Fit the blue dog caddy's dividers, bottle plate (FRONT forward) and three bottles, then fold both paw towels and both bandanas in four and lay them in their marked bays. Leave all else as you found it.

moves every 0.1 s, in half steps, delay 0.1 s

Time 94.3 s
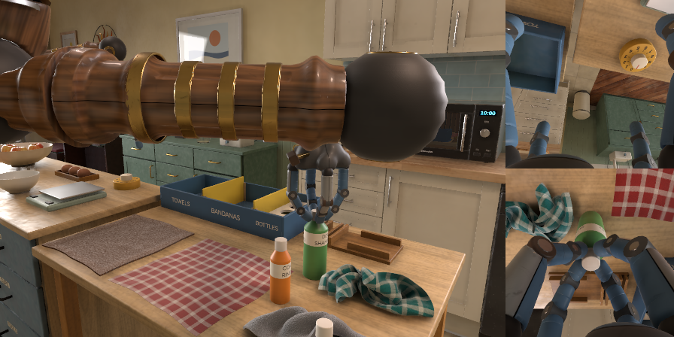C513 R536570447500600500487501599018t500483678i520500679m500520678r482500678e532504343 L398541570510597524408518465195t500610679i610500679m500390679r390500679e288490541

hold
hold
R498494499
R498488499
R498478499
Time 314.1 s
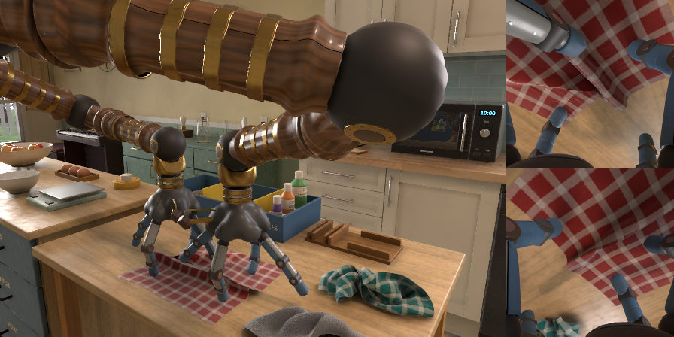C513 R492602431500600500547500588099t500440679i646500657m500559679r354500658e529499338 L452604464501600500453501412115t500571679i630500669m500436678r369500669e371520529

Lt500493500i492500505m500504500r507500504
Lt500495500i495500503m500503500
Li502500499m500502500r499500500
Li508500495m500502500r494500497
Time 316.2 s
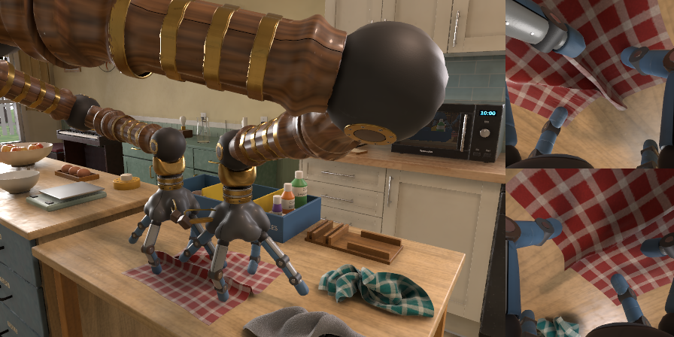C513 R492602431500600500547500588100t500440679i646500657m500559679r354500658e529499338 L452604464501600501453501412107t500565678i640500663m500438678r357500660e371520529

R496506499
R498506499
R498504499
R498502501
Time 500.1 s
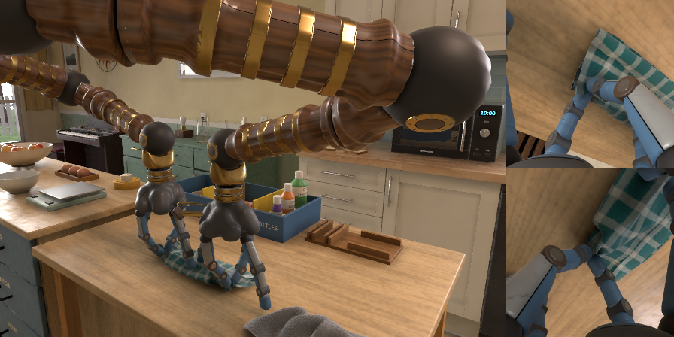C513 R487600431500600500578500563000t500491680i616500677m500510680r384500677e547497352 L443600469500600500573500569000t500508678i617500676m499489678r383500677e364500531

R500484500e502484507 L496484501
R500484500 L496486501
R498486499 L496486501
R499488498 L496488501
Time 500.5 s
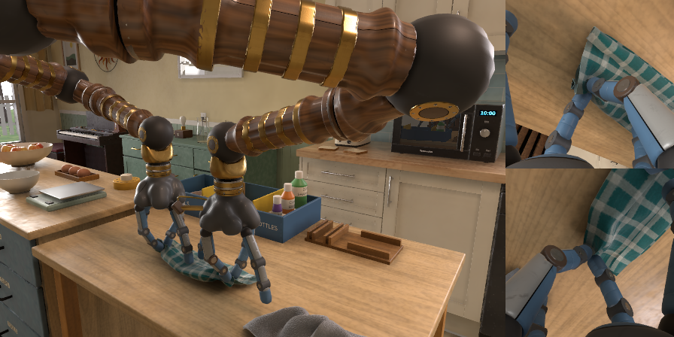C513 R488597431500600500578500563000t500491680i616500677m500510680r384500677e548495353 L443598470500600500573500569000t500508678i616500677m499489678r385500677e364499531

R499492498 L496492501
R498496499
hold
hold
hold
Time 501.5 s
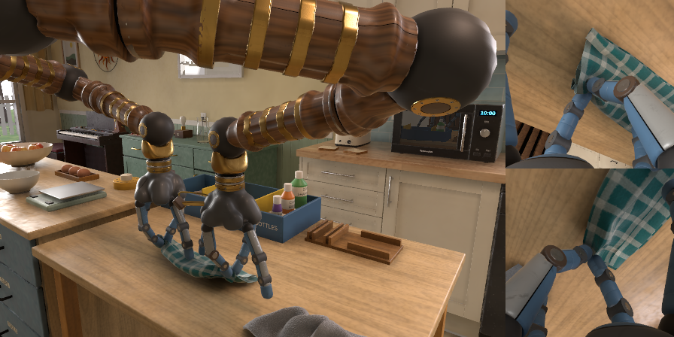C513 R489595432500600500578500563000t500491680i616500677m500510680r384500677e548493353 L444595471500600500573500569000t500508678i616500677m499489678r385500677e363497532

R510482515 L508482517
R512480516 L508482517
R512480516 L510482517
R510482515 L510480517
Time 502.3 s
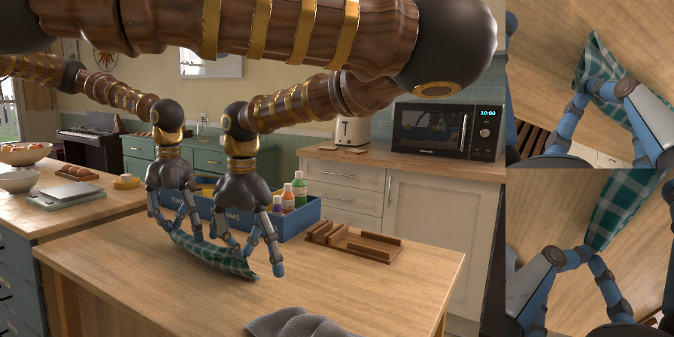C513 R495587439500600500578500563000t500491680i616500677m500510680r384500677e549487355 L449587479500600500573500569000t500508678i616500677m499489678r385500677e363492532

R512484518 L511484520
R512486518 L512484518
R514486516 L512486518
R514486516 L511488520
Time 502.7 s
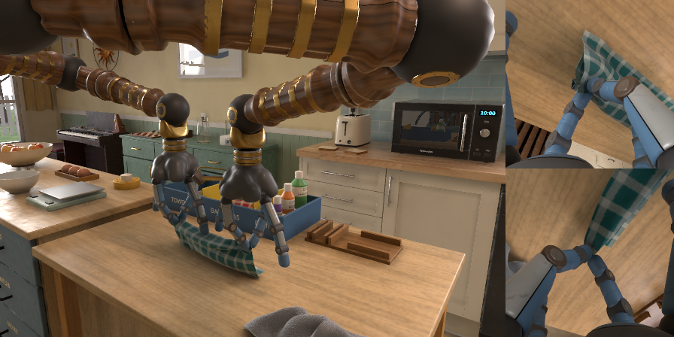C513 R498584443500600500578500563000t500491680i616500677m500510680r384500677e549485357 L452584483500600500573500569000t500508678i616500677m499489678r385500677e363490533

R514486518 L511488520e504488501
R514486518 L511486520
R514486518 L511486520
R514484518 L512484518
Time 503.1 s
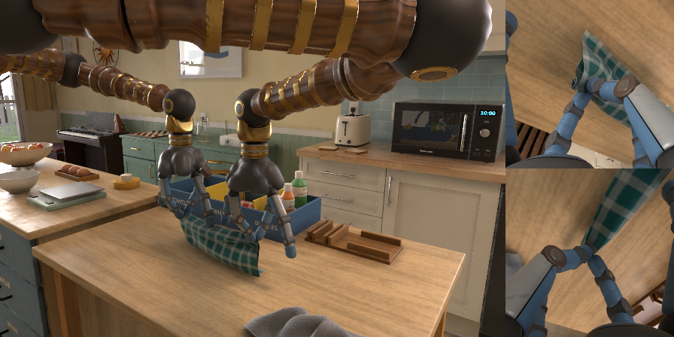C513 R502581447500600500578500563000t500491680i616500677m500510680r384500677e549484358 L455582488500600500573500569000t500508678i616500677m499489678r385500677e364487533

R512482518 L512482518
R510480515e498488514 L509480515
R508478510e498486514 L507478512
R506476510e499488512 L506476510
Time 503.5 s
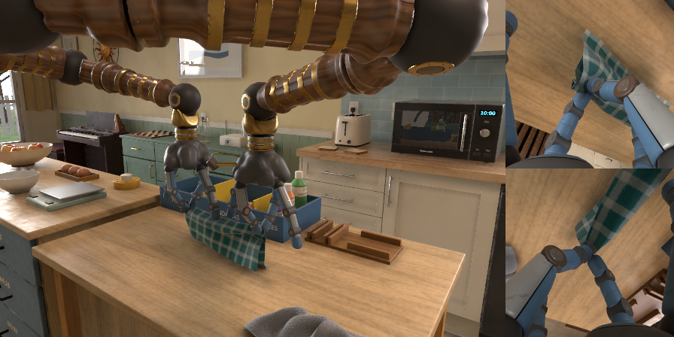C513 R505577451500600500578500563000t500491680i616500677m500510680r384500677e549481360 L458578491500600500573500569000t500508678i616500677m499489678r385500677e364484533

R506476508e500490506 L502476507
R506474508 L504474507
R503480505 L503480505
R501484504 L501484502
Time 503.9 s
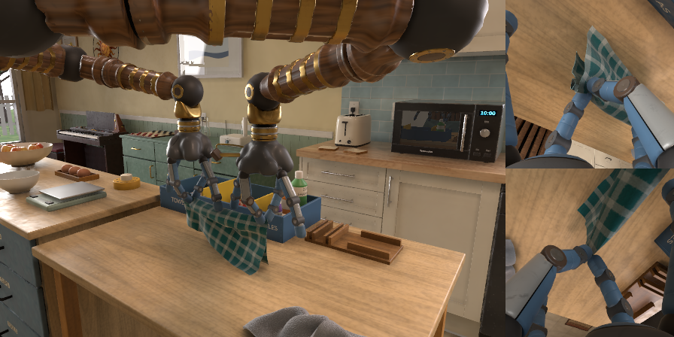C513 R507573453500600500578500563000t500491680i616500677m500510680r384500677e549479360 L459574493500600500573500569000t500508678i616500677m499489678r385500677e364483533

R499490502 L498492501
L498496501
L498498499
hold
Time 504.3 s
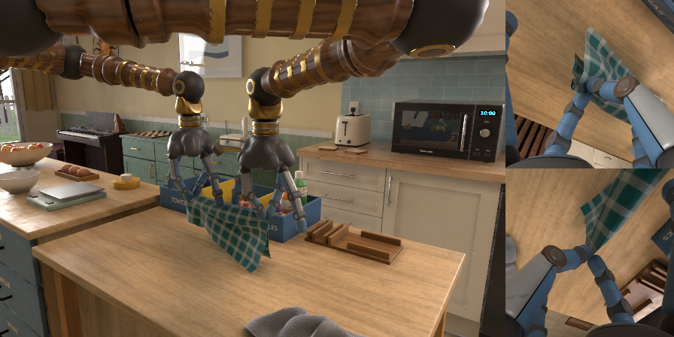C513 R507571454500600500578500563000t500491680i616500677m500510680r384500677e549478361 L459571494500600500572500569000t500508678i616500677m499489678r385500677e364482533

hold
hold
hold
hold
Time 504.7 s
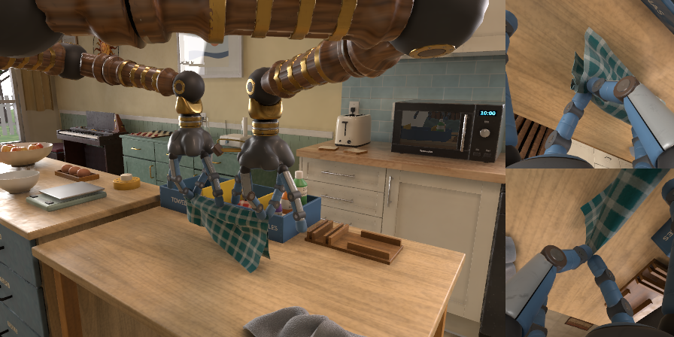C513 R507571453500600500578500563000t500491680i616500677m500510680r384500677e549478361 L459571494500600500573500569000t500508678i616500677m499489678r385500677e364482533

hold
hold
hold
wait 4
R496500499 L497502497
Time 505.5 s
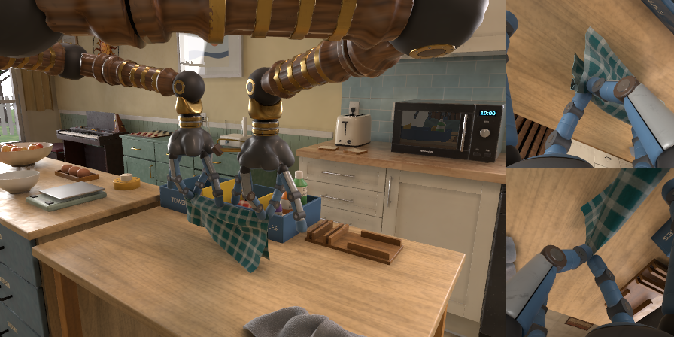C513 R507571453500600500578500563000t500491680i616500677m500510680r384500677e549478361 L459571494500600500573500569000t500508678i616500677m499489678r385500677e364482533

R495504497 L493504494
R490510491 L490508491
R489514487 L489514489e500502500
R488516484 L487518486e502508499
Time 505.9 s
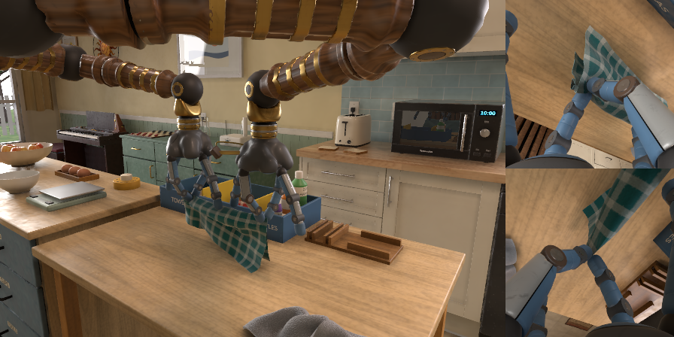C513 R506573452500600500578500563000t500491680i616500677m500510680r384500677e549479360 L458574492500600500573500569000t500508678i616500677m499489678r385500677e364483533

R486518482 L486518484e498514499
R484522481 L484522481e498516499
R484522483 L484522481
R484520483 L484520483
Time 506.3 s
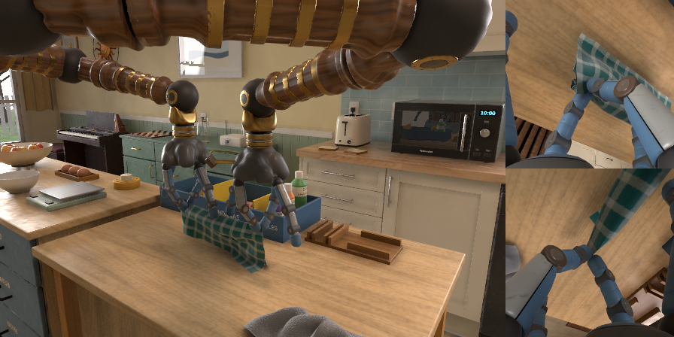C513 R503578448500600500578500563000t500491680i616500677m500510680r384500677e549482358 L455579488500600500572500569000t500508678i616500677m499489678r385500677e364485533

R484520481 L484520483
R484518481 L484520481
R484516481e499510498 L484518481
R485516479e499508498 L484516481
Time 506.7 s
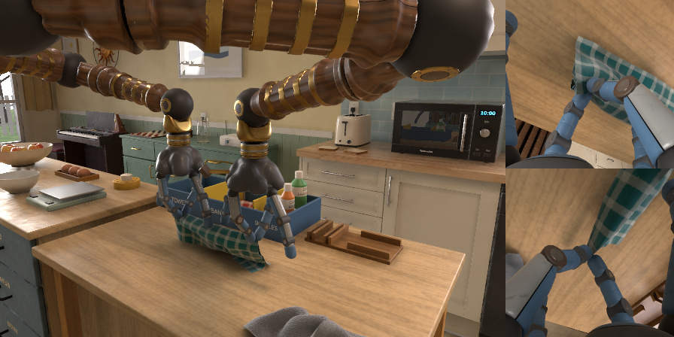C513 R500583444500600500578500563000t500491680i616500677m500510680r384500677e549484356 L452583485500600500572500569000t500508678i616500677m499489678r385500677e363488533

R485516479e498510499 L483516479
R482516481 L483516479
R484516481 L484514481
R484516481 L484516481
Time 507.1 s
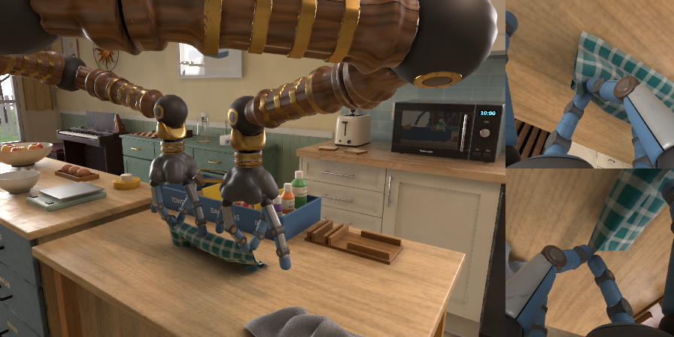C513 R497586441500600500578500563000t500491680i616500677m500510680r384500677e549486355 L449586481500600500573500569000t500508678i616500677m499489678r385500677e362490533

R482516481 L484516481
R482516481 L484516481
R484514481 L482516481
R484514481 L483516479
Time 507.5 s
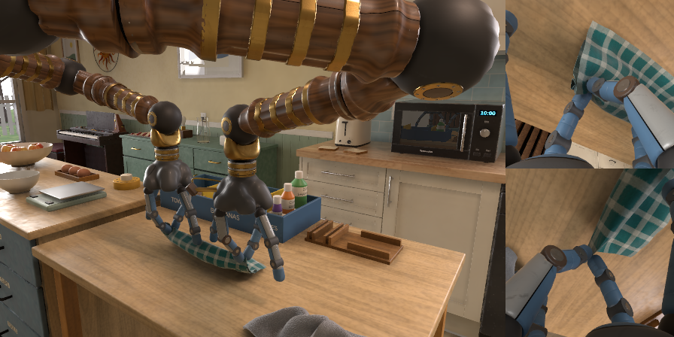C513 R494590437500600500578500563000t500491680i616500677m500510680r384500677e548489353 L446590477500600500572500569000t500508678i616500677m499489678r385500677e362493532

R485516479 L485516479
R485514479e499508498 L484514481
R484512481e501502498 L484512481
R484510481e498508499 L484510481
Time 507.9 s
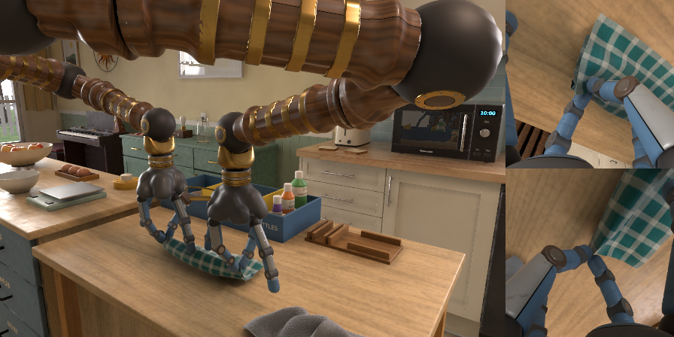C513 R491594432500600500578500563000t500491680i616500677m500510680r384500677e548491351 L443594472500600500573500569000t500508678i616500677m499489678r385500677e362497532

R484510483e499510498 L484510481
R484510483 L484510483
R484508481 L484510481
R484508481 L484510481
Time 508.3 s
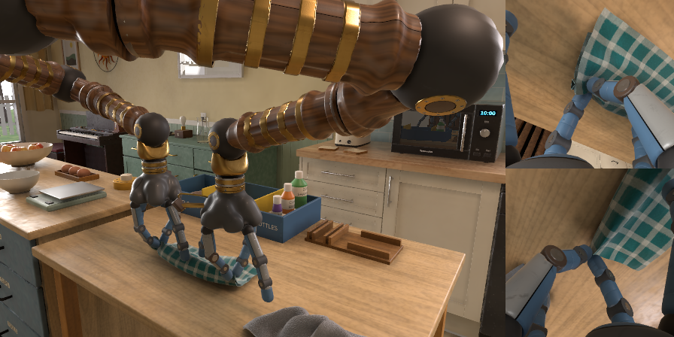C513 R488596429500600500578500563000t500491680i616500677m500510680r384500677e548493350 L440596469500600500573500569000t500508678i616500677m499489678r385500677e361498532

R484510481 L484508481
R488512484 L487510486
R491512487 L489512489
R493510494 L494512492e504502499
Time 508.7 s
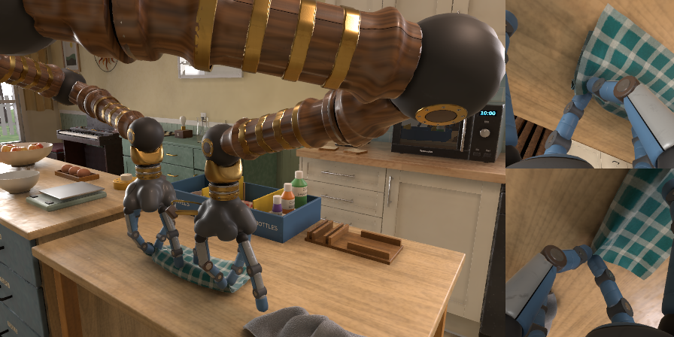C513 R486599425500600500578500563000t500491680i616500677m500510680r384500677e548495348 L438599466500600500572500569000t500508678i616500677m499489678r385500677e361501531

R496510499 L497510497
R500510500 L499508502
R500508500 L499508502
R499506502 L499508502
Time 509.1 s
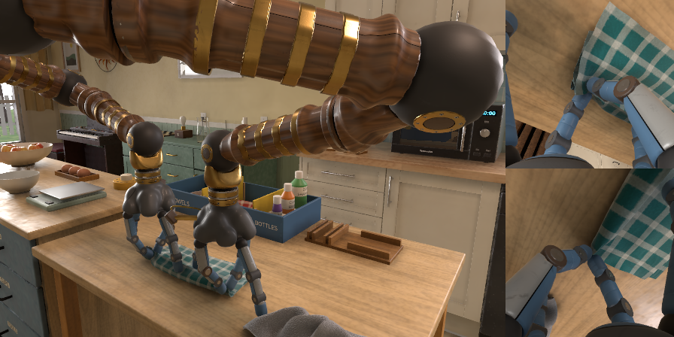C513 R486601425500600500578500563000t500491680i616500677m500510680r384500677e547498348 L437601465500600500573500569000t500508678i616500677m499489678r385500677e362502531

R499508504 L499508502
R499508502 L499508502
R499506502 L499506502
L499504502
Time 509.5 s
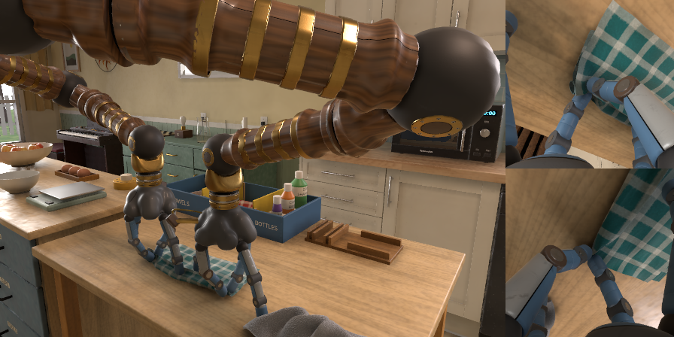C513 R486603426500600500578500563000t500491680i616500677m500510680r384500677e547499349 L438603466500600500573500569000t500508678i616500677m499489678r385500677e362502531

R498500499
R498500499 L498500499
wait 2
R498500499 L498500499
R498502499 L498502499
hold
R498502499
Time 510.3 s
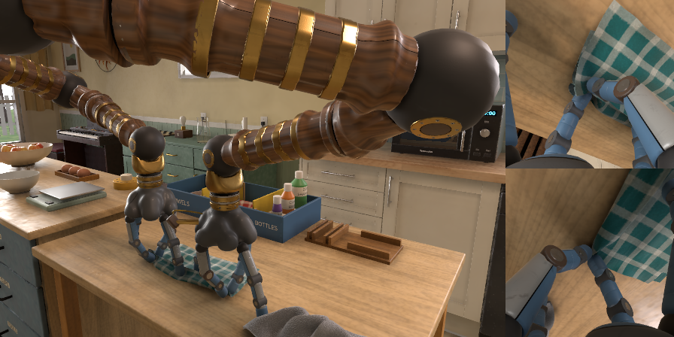C513 R486603426500600500578500563000t500491680i616500677m500510679r384500677e547499349 L438604466500600500573500569000t500508678i616500677m499489678r385500677e362503530

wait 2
Rt500512491m500482488
Rt500491500m500507501
hold
Rt500491500m500507501
Rt500490500m500507501
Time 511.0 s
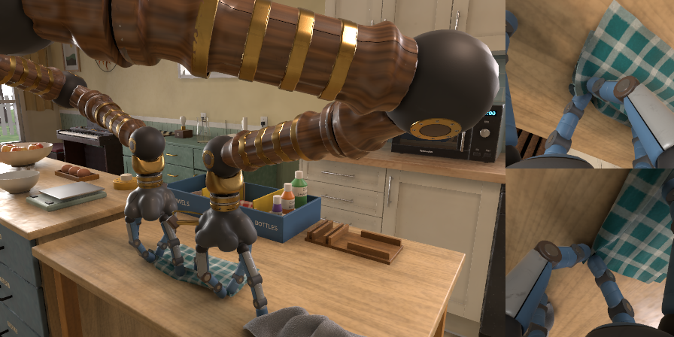C513 R486604426500600500578500563005t500485679i616500677m500510678r384500677e547499349 L438604466500600500573500569000t500508678i616500677m499489678r385500677e362503530

Rt500490500m500507501
Rt500490499m500507500
Rt500488500m500507500
Rm500507500
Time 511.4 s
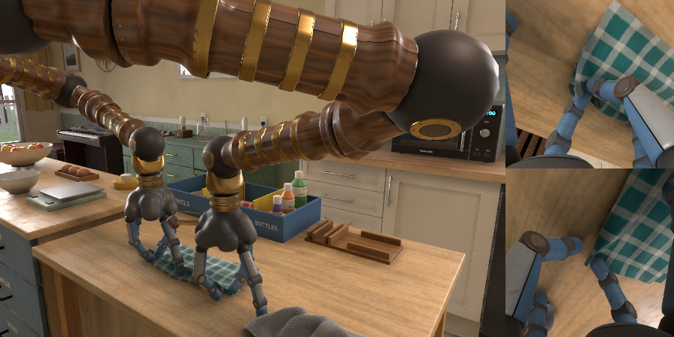C513 R486604426500600500578500563023t500473679i616500677m500516678r384500677e547499349 L438604466500600500573500569000t500508678i616500677m499489678r385500677e362503530

Rt500495501m500507500
Rt500499500m500507500
Rm500508501
Rt500501499m500509501
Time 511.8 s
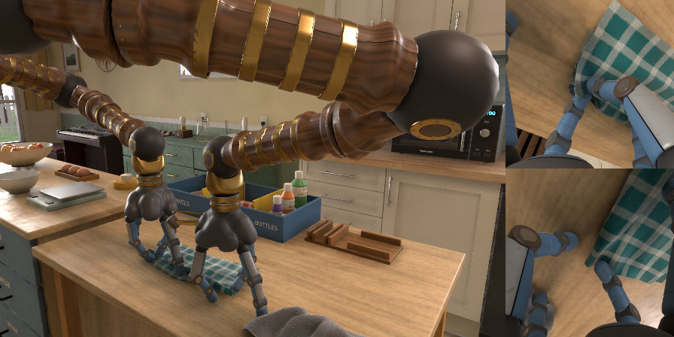C513 R486604426500600500578500563040t500465679i616500677m500525677r384500677e547499349 L438604466500600500573500569000t500508678i616500677m499489678r385500677e362503530

Rt500499500m500506501 Lt500503498m501498499
Rt500499500 Lt500509500m501493501
Rt500499501
Lt500510500m501493501
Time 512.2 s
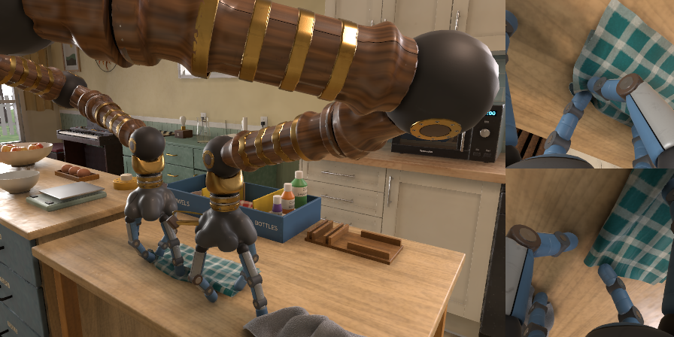C513 R486604426500600500578500563046t500465678i616500677m500531678r384500677e547499349 L438604466500600500573500569006t500513677i616500677m500487677r385500677e362503530

Lt500510500m500493501
Lt500511500m500493500
Rt500501500 Lt500512501m500493500
Lm500493500
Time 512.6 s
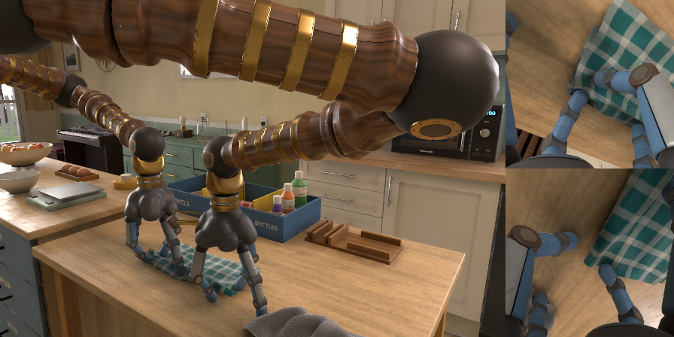C513 R486604426500600500578500563047t500465679i616500677m500531678r384500677e547499349 L438604466500600500573500569026t500526678i616500677m500481677r385500677e362503530

Rt500501499 Lt500505501m500493500
Lm500492500
Lm500491501
Rt500499501 Lm500492502
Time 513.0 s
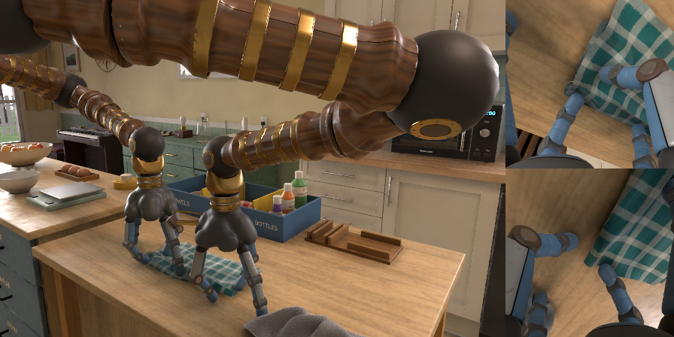C513 R486604426500600500578500563046t500466678i616500677m500531678r384500677e547499349 L438604466500600500573500569040t500531678i616500677m500472677r385500677e362503530

Rt500499501
hold
R498496499 L498498499
R498492499 L498494499
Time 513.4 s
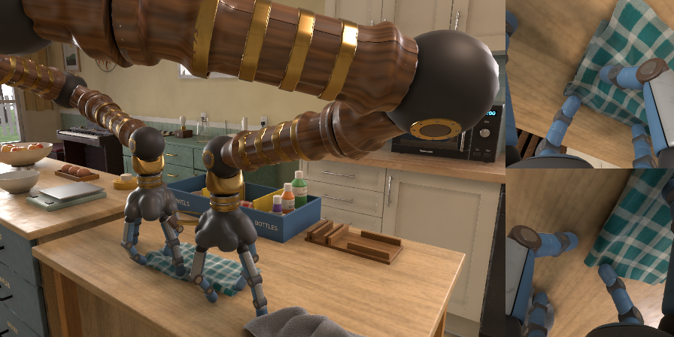C513 R486604426500600500578500563046t500465679i616500677m500531678r384500677e547499349 L438604466500600500573500569045t500532678i616500677m500467679r385500677e362503530

R498488499 L498488499
R496484499 L496484499m500499500
R496480499e503486505 L496480499
R498478499e502484507 L498478499
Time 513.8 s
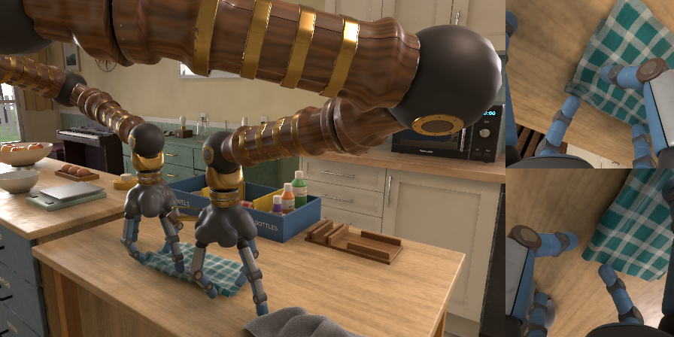C513 R486600426500600500578500563047t500465679i616500677m500532678r384500677e547497349 L438601466500600500573500569047t500532679i616500677m500465679r385500677e362501531

R501478498e503480505 L498478499
R501478498e502486501 L498478501
R501476496e501488496 L498476501500496500500
R508474494500502500500e502480492 L497474503500492500500
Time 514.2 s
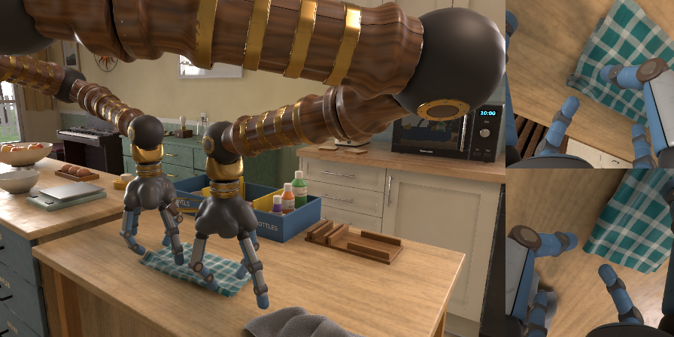C513 R486596426500600500578500563047t500465679i616500677m500532678r384500677e548494348 L438596466500600500572500569047t500532679i616500677m500465679r385500677e362499531

R515468490500504500500e503474482 L496470507500482500500
R520464487500504500500 L496466509500474500500
R524462486500504500500 L496464509500470500500
R527464484500504500500 L497464512500470500500
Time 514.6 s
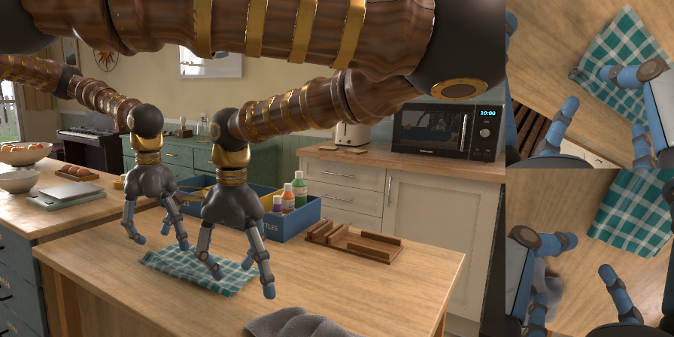C513 R491588423500600500580500560047t500465679i616500677m500532678r384500677e548487342 L438589468500600500558500581047t500532679i616500677m500465679r385500677e358496532

R525464484500504500500 L497464512500472500500
R524464486499504498500 L495466511500472500500
R524464486499506498500 L497466512500472500500
R524466486500504500500 L496466514500472500500
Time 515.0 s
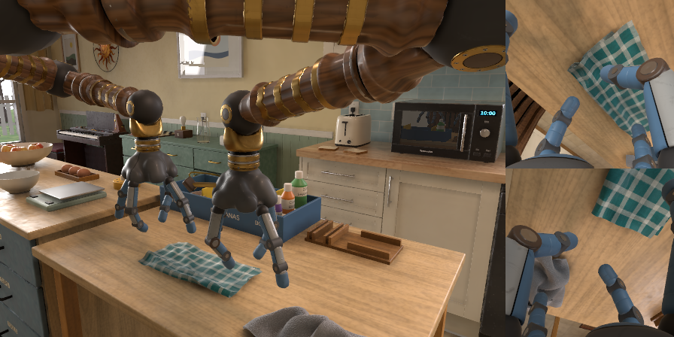C513 R497582420500600500581500558047t500465679i616500677m500532678r384500677e548482336 L437582471501600500541500591047t500532679i616500677m500465679r385500677e356495533

R525464484500504500500e497464470 L495466511500472500500
R524466486500504500500 L496466509500474500500
R522468487500504500500 L496468509499476502500
R517476490 L497474510500480500500
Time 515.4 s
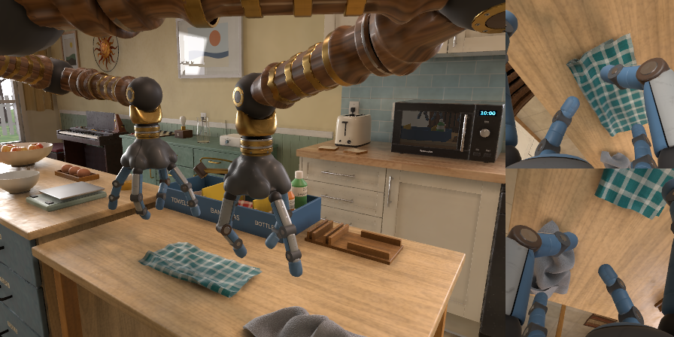C513 R503573417500600500583500555047t500465679i616500677m500532678r384500677e547474327 L437574474500600500520500598047t500532679i616500677m500465679r385500677e352493534

R510484492500502500500 L497484505500486500500
R505490495 L497492503
L498496501500498500500
hold
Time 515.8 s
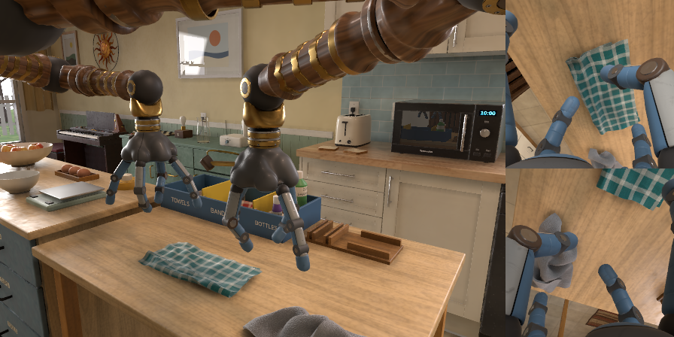C513 R505571416500600500584500554047t500465679i616500677m500532678r384500677e546472324 L437571475500600500513500599047t500532679i616500677m500465679r385500677e351492534

hold
R497498497 L499502498500496500500i523500487m500502500r477500487
R499496496 L503502495500492500500i524500486r475500486e511500499
R502494492 L508506492500486500500i521500486r479500487e517502498
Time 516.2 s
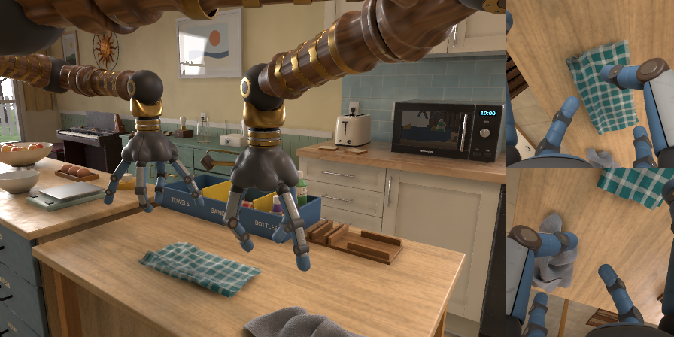C513 R505571415500600500584500554047t500465679i616500677m500532678r384500677e546472324 L437572474500600500510500600046t500532679i632500668m500466679r367500668e352492534

R503492488 L511508489500478500500i514500489r487500489
R504492485 L516510486500470500500r492500493
R505490483 L519510484500468500500i505500496
R505490483 L519512482500466500500
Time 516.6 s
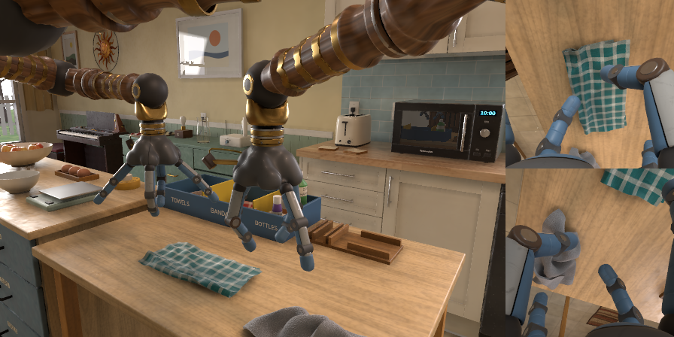C513 R507570412500600500584500554047t500465679i616500677m500532678r384500677e545470320 L441574471500600500489500599046t500532679i646500657m500467679r354500658e358496533

R505490483 L519514482500466500500
R505490483 L519514484501466498500
R505490483 L519512484501466498500
R505490483 L519512484500468500500
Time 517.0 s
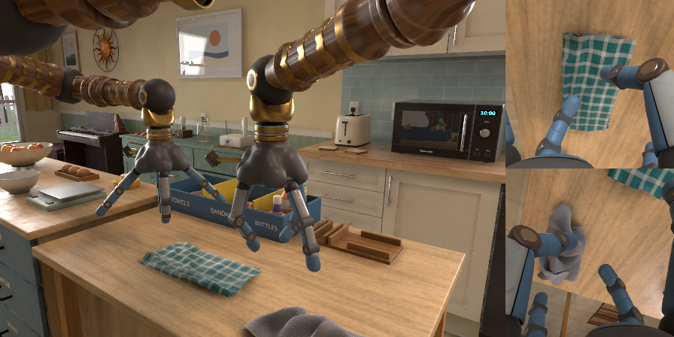C513 R508568409500600500584500554047t500465679i616500677m500532678r384500677e544469316 L446577468500600500466500594046t500532679i646500658m500467679r354500657e362500531

R506490485e494486490 L519512484500468500500
R506492485 L519512484500466500500
R504492486 L519514484501466498500
R504492486 L519516484501470498500e524518488
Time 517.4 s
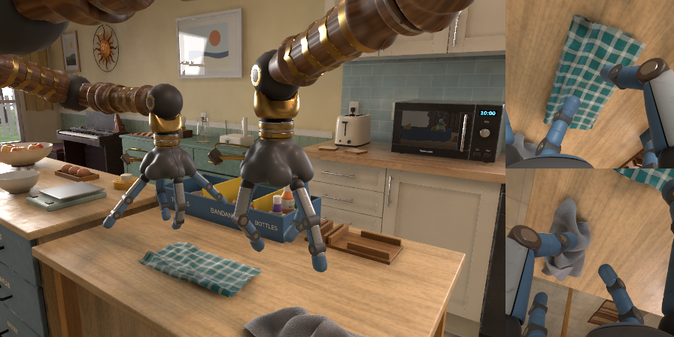C513 R510566405500600500584500554047t500465679i616500677m500532678r384500677e542466310 L451580464500600500440500580046t500532679i646500658m500467679r354500657e368507528

R504492486 L519518484500474500500
R506494487 L521522483500480500500
R506494487 L521526483500486500500
R506492487 L519526482501488498500
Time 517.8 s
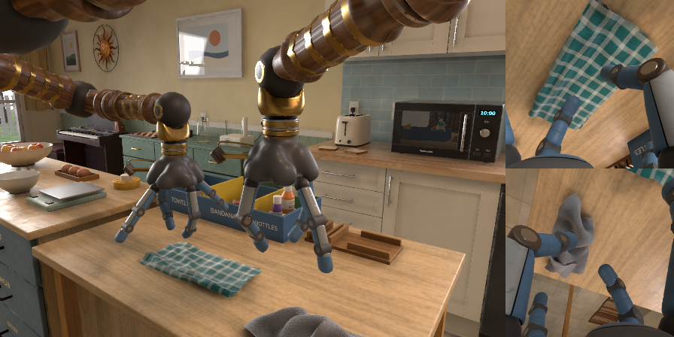C513 R512565402500600500584500554047t500465679i616500677m500532678r384500677e540464307 L456586461499600500428500570046t500532679i646500658m500467679r354500657e374511525

R503494488 L519526484501488498500
R502496492 L519528482501490498500
R504496493 L519528484500488500500
R504494491 L519530484500488500500
